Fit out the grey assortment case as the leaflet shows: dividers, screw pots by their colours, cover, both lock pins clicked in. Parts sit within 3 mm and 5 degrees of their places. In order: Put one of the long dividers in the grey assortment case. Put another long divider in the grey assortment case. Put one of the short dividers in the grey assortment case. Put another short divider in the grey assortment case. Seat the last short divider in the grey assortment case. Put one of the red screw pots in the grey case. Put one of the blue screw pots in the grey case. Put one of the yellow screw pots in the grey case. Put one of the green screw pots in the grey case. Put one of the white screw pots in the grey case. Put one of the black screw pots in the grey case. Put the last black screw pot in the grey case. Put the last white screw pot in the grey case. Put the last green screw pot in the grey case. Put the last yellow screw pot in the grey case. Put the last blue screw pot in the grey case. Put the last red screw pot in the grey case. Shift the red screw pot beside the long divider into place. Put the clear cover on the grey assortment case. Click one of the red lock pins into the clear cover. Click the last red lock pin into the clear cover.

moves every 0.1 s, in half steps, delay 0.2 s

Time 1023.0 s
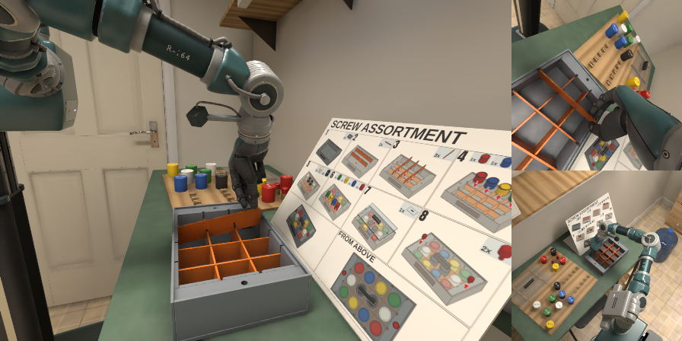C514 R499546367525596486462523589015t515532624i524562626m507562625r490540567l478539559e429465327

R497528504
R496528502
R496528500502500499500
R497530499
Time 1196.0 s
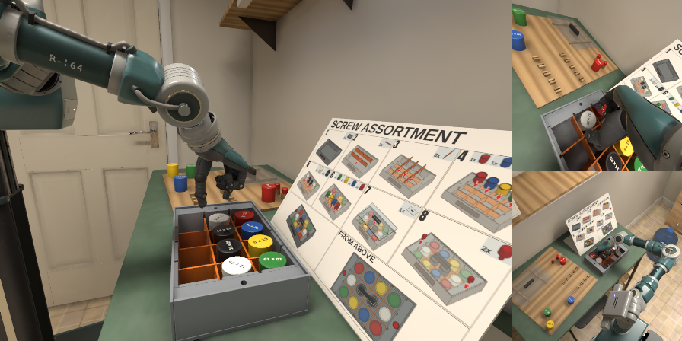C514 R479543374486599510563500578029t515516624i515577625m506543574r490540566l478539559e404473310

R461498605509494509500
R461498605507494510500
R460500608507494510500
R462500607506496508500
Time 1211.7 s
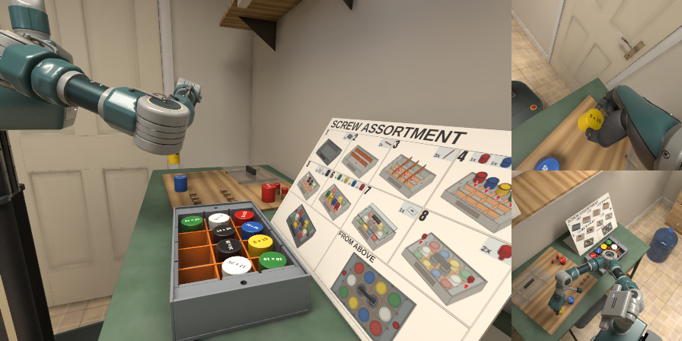C514 R428537465500600501440499580024t515519624i515573625m507544564r490541558l478541553e449508365

R538498398498522501500
R536500399498522501500m500501499r500502499
R537500400498524501500
R537500400497524499500
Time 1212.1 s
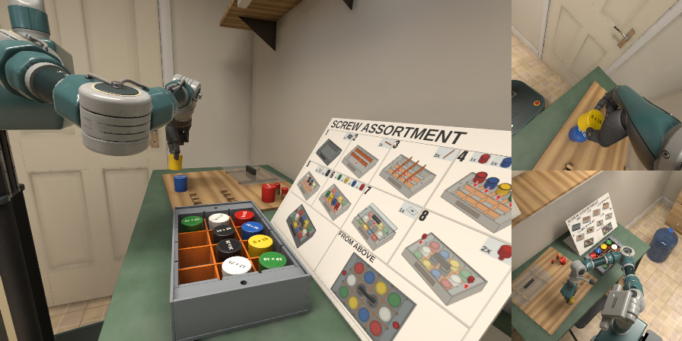C514 R437537444499600501454499589024t515520624i515572625m507544563r490542556l478542551e439502341

R539498400499524498500
R538498398500522500500
R538498398498522501500
R539498400498524501500
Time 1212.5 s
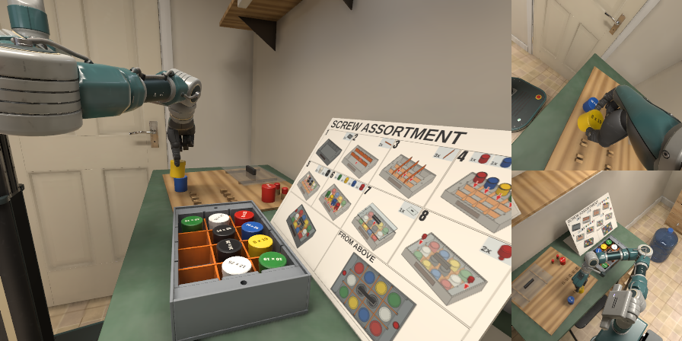C514 R445537422500600501470499595024t515520624i515572625m507545562r490543556l478542551e424491322

R539500400500524500500
R538500398500524500500
R538498398498524501500
R539498400498524501500
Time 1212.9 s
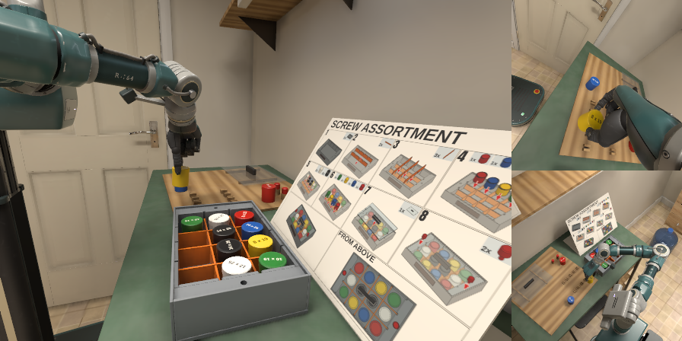C514 R454537401500600501486499599024t515520624i515572625m507545562r490543556l478542551e409477312

R539498400499524498500e452464486
R538500398499522498500
R538498398499522498500
R539500400498524501500
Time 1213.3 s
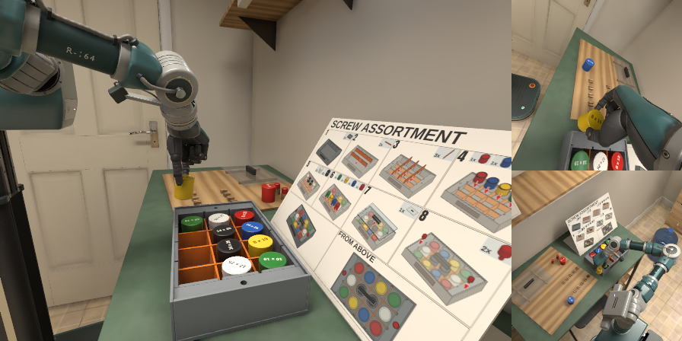C514 R462537380500600501503499600024t515520624i515572625m507545562r490543556l478542551e399469309

R537502405498524501500
R530510422500518500500
R520514443499512498500
R510510470
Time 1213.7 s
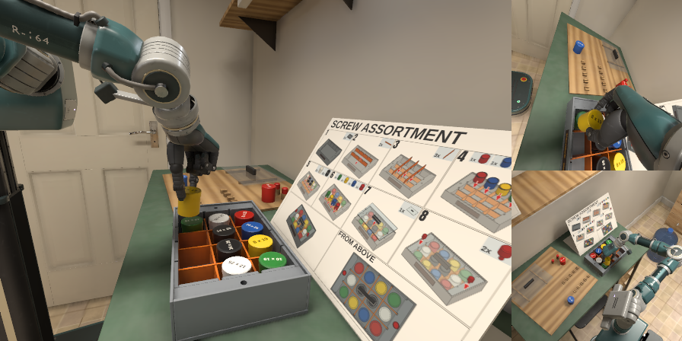C514 R471538359499600500519500598024t515520624i515572625m507545562r490543556l478542551e395466308

hold
hold
R497498504500502500500
hold
